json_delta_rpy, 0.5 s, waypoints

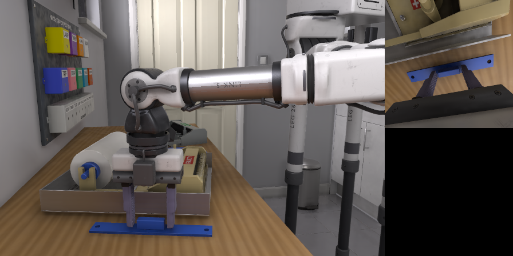R 693 80 23, 0 -1 -100, -85 53 0, 58. Base. Camera 861 565 278, -45 -87 -19, -89 46 -1

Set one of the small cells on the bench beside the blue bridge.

{"arm": {"position": {"x": -0.3, "y": 0.0, "z": 27.0}}}
